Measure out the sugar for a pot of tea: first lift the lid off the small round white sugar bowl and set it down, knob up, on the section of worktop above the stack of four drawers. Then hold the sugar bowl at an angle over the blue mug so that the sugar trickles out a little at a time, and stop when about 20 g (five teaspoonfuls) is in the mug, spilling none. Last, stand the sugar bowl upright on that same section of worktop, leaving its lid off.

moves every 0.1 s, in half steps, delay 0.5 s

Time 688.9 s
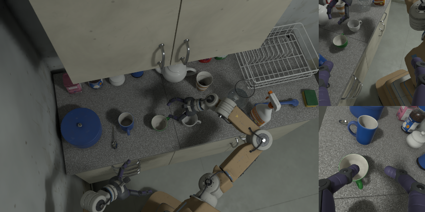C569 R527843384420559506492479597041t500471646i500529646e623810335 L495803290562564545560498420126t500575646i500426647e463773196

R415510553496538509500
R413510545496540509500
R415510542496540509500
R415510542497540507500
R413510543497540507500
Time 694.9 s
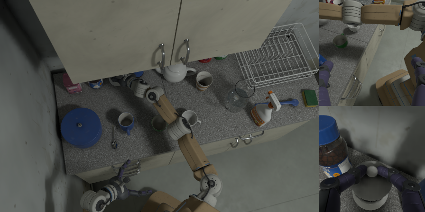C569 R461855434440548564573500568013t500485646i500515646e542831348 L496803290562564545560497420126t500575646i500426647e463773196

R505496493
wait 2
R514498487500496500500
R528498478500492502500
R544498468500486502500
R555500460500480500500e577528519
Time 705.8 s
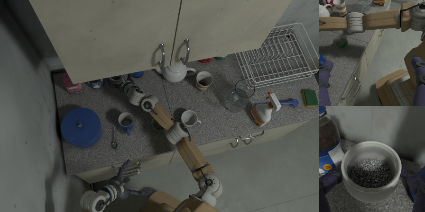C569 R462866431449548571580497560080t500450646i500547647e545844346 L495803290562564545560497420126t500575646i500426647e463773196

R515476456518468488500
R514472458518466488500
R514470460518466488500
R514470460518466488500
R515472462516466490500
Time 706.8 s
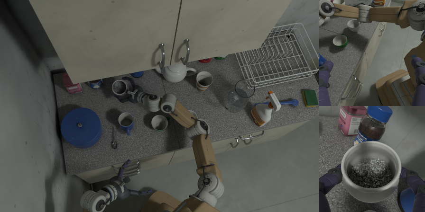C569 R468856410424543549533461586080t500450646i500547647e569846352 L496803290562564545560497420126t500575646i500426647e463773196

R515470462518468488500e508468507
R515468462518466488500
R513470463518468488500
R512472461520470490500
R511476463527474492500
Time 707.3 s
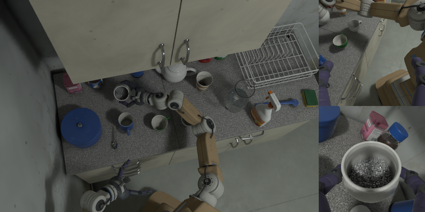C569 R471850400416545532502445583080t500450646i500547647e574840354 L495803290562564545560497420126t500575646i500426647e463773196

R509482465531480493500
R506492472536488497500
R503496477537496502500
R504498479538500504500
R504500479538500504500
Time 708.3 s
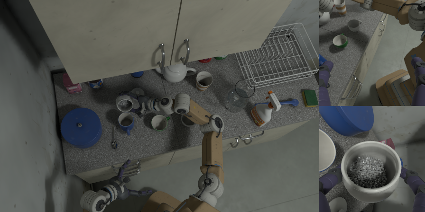C569 R476843384413541528470412538080t500450646i500547647e585836354 L496803289562564545560497420126t500575646i500426647e463773196

R503502487529500502500
R501500487525500503500
R502498489521500504500
R502498491519500502500
R502498491517500503500
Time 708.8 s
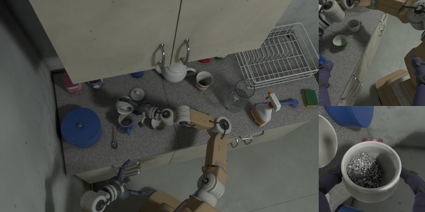C569 R476844381412529538473404511080t500450646i500547647e592838352 L496803289562564545560497420126t500575646i500426647e463773196

R500496492515500503500
R500498492513500501500
R501496494508500500500
R501496496
hold
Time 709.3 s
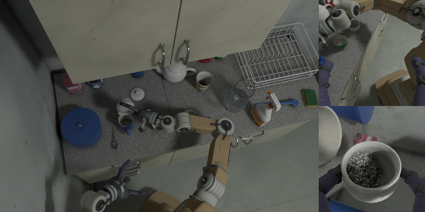C569 R476845380412519543475404490080t500450646i500547647e595839351 L496803289562564545560497420126t500575646i500426647e463773196

hold
hold
hold
R500494498
hold
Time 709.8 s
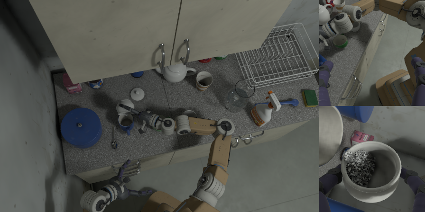C569 R476845379412515544476405483080t500450646i500547647e596840350 L496803289562564545560498420126t500575646i500426647e463773196

R500496498
hold
hold
hold
R502494498
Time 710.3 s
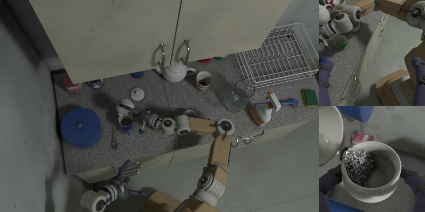C569 R476845379412515544476405483080t500450646i500547647e596840350 L496803289562564545560498420126t500575646i500426647e463773196

hold
hold
hold
hold
hold
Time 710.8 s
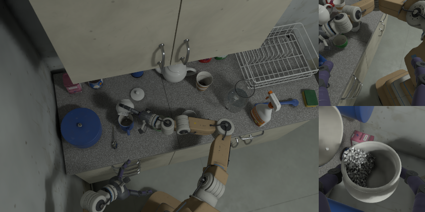C569 R476845379412515544476404483080t500450646i500547647e596840350 L496803289562564545560498420126t500575646i500426647e463773196

hold
hold
R501496496502500502500
R501496496504498501500
R501498494506498501500
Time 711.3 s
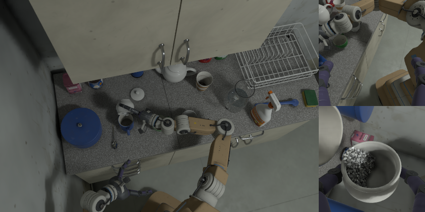C569 R476845379412515544476404483080t500450646i500547647e596840350 L496803289562564545560498420126t500575646i500426647e463773196

R501496494506500501500
hold
R501496496506500501500
R501496494506500501500
R501496494506500501500
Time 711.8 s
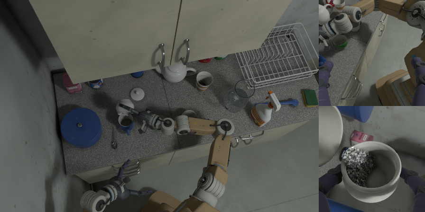C569 R476845379411513544476405481080t500450646i500547647e596841350 L496803289562564545560498420126t500575646i500426647e463773196

R501496494506500501500
R501496496506500501500
R501496494
R501496494504500501500
R501496494506500501500
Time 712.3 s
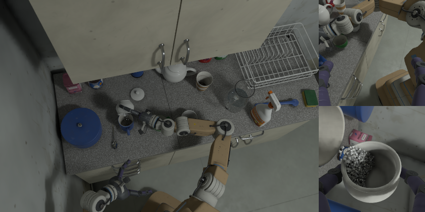C569 R476845378411511544477406477080t500450646i500547647e596842350 L496803290562564545560498420126t500575646i500426647e463773196

R501496496506500501500
R501496496
hold
hold
hold
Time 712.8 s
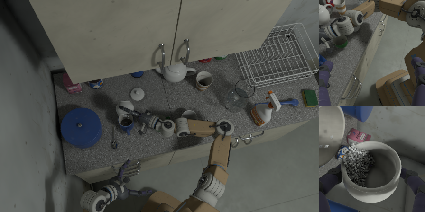C569 R476845378411509545477407472080t500450646i500547647e596843350 L496803289562564545560498420126t500575646i500426647e463773196

R501496496504500501500
R501496494508500500500
hold
hold
hold
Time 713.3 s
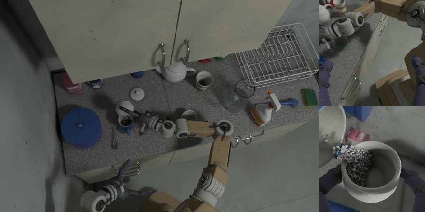C569 R476845377411508545477407471080t500450646i500547647e596843350 L496803289562564545560498420126t500575646i500426647e463773196

hold
hold
hold
hold
hold
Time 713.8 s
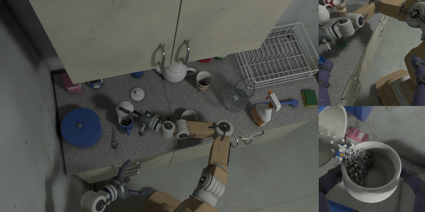C569 R476845377411506545477408468080t500450646i500547647e596844349 L496803289562564545560498420126t500575646i500426647e463773196

hold
hold
hold
hold
hold
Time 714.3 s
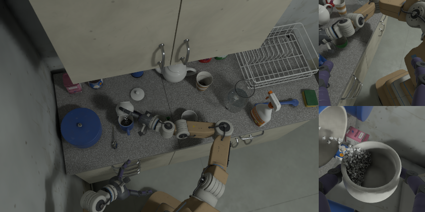C569 R476845377411506545477408468080t500450646i500547647e596844349 L496803289562564545560498420126t500575646i500426647e463773196

hold
hold
hold
hold
R501496496504500501500
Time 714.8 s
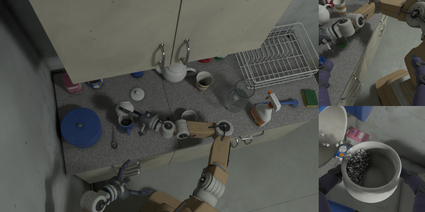C569 R476845377411506545477408468080t500450646i500547647e596844349 L496803289562564545560498420126t500575646i500426647e463773196

R501496496508500500500
R501496496506500501500
hold
hold
hold
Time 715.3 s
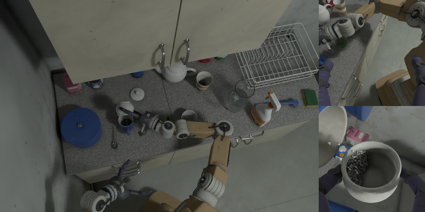C569 R476845377411506545477408467080t500450646i500547647e596844349 L496803289562564545560498420126t500575646i500426647e463773196

hold
hold
hold
R500494502485500499500
R499492506471500498500
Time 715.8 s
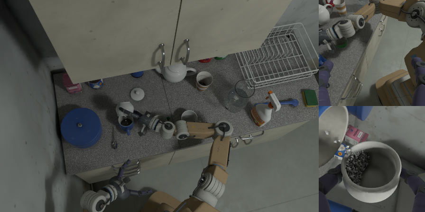C569 R476845377411504545478409464080t500450646i500547647e596845349 L496803289562564545560498420126t500575646i500426647e463773196

R500490510465500497500
R500490510466500495500
R501492506479500496500
hold
R504496497498500500500
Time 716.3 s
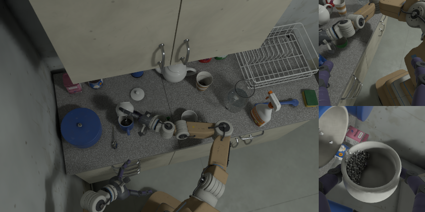C569 R476845378411507545477407471080t500450646i500547647e596843350 L496803290562564545560498420126t500575646i500426647e463773196

hold
hold
hold
hold
hold
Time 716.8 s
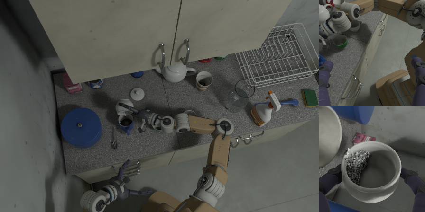C569 R475845380411518542475404489080t500450646i500547647e595840351 L495804290562564545560497420126t500575646i500426647e463773196

R500494500496500499500
R500492502489500498500
R499490504481502498500
R501490504475502497500
R501488506469500496500
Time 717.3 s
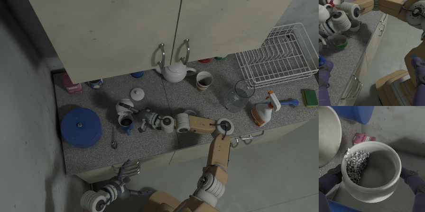C569 R476845380411518542475404490080t500450646i500547647e595840351 L496803289562564545560498420126t500575646i500426647e463773196

R500488508464500495500
R500488510462500496500
R500492508462500496500
R500494508462500496500
R500496508462500496500
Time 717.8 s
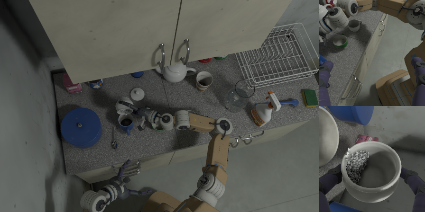C569 R475844381412526540473404505080t500450646i500547647e591839352 L495803290562564545560498420126t500575646i500426647e463773196

R500496508463500498500
R498496509463502498500
R494498509463508500500
R488498511465512501500
R482500514468518505500
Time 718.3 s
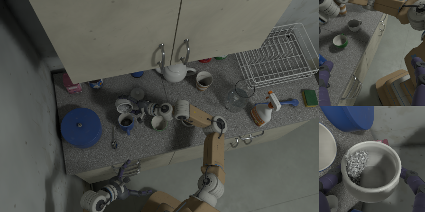C569 R475844384413542527470412537080t500450646i500547647e583837354 L496803290562564545560498420126t500575646i500426647e463773196

R477502515471522506500
R477502515471524508500
R477500515471524508500
R477500515471524508500
R475502516471524508500
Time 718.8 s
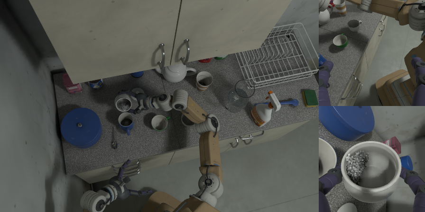C569 R473844387414549517473430566080t500450646i500547647e574835355 L495803290562564545560498420126t500575646i500426647e463773196

R475506516471524508500
R475512516473522508500
R475528516473522508500
R475542517471524508500
R473560518471524508500
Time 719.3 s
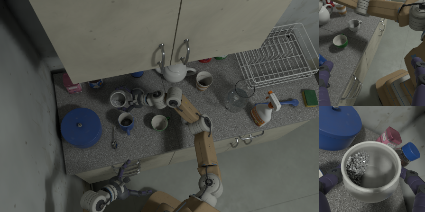C569 R465846393415549522496453588080t500450646i500547647e566837354 L496803290562564545560498420126t500575646i500426647e463773196

R471570518473522508500
R475572516475522507500
R479568515477520507500e473518487
R484550512483514506500
R489536506489510504500
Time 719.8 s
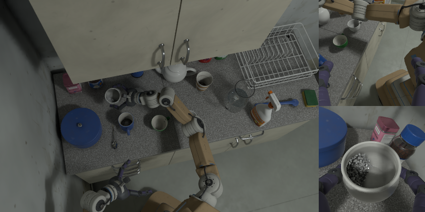C569 R458856399417549526518479596080t500450646i500547647e558841352 L495803290562564545560498420126t500575646i500426647e463773196

R496526501494506501500
R499518496
R501506496
hold
hold
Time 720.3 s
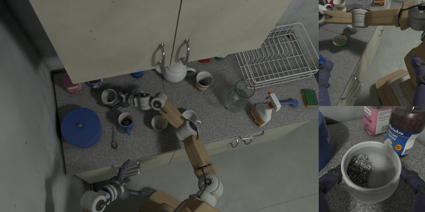C569 R452873403418550529533499595080t500450646i500547647e552846349 L495803290562564545560498420126t500575646i500426647e463773196

hold
hold
hold
R503494495
hold
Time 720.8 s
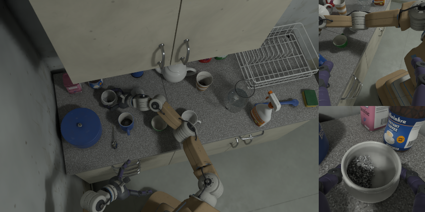C569 R452876404419550529533500594080t500450646i500547647e551847348 L495803289562564545560498420126t500575646i500426647e463773196

hold
R503494495
hold
hold
R501498496
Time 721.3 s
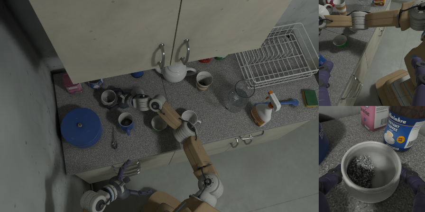C569 R452876404419550529534500594080t500450646i500547647e551847348 L495803290562564545560497420126t500575646i500426647e463773196

R501500496t500525497i500465494
Rt500508500i500488500
Rt500499500i500501500
Rt500497500i500503500
Rt500495500i500504500
Rt500492500i500508500
Rt500494500i500508500
Rt500498500i500505500
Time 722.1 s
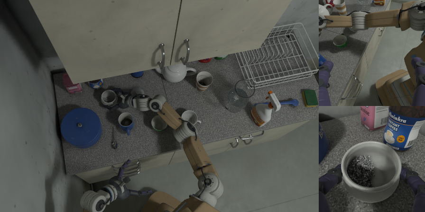C569 R452877404419550529533500594082t500449646i500548647e551847348 L496803289562564545560498420126t500575646i500426647e463773196

Ri500501500
hold
R503494495t500495500i500505500
R507482494t500494500i500506500
R511466492t500495500
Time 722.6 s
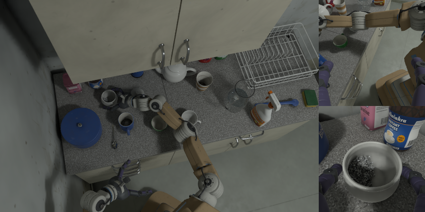C569 R452877404419550529533500594100t500442646i500558647e551847348 L496803289562564545560498420126t500575646i500426647e463773196

R514446491500500502500
R518434488
R522424487
R522422489
R522422489
R520424490
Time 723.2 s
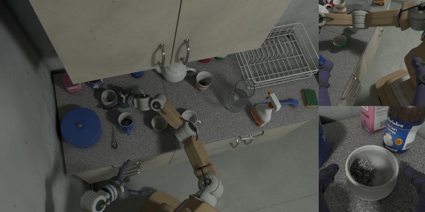C569 R454869403418550529534500594111t500435646i500564647e554846349 L496803290562564545560497420126t500575646i500426647e463773196

R516442490
R512456491
R507476494
hold
R501496496
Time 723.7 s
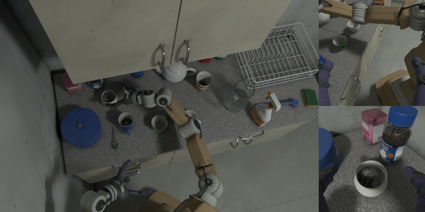C569 R459852401418550529534500594112t500435646i500564647e556840352 L496803289562564545560497420126t500575646i500426647e463773196

hold
hold
hold
hold
hold
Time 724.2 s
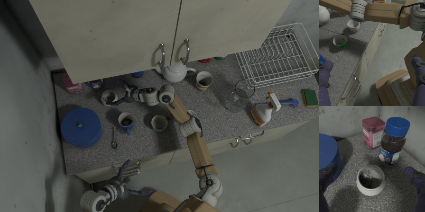C569 R460846400418550529534500594112t500435646i500564647e556837352 L495804290562564545560497420126t500575646i500426647e463773196

hold
hold
hold
hold
hold
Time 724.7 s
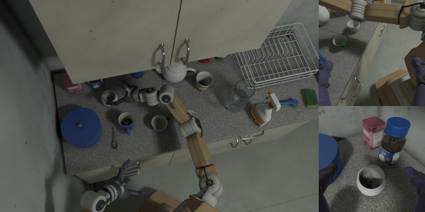C569 R460846400418550529534500594112t500435646i500564647e556837352 L496803289562564545560498420126t500575646i500426647e463773196

hold
hold
hold
hold
hold
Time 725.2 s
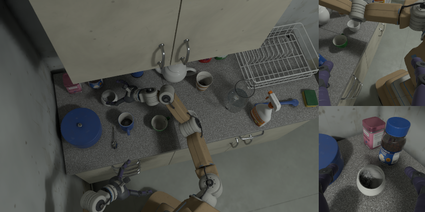C569 R460846400418550529534500594112t500435646i500564647e556837352 L496803289562564545560498420126t500575646i500426647e463773196

done
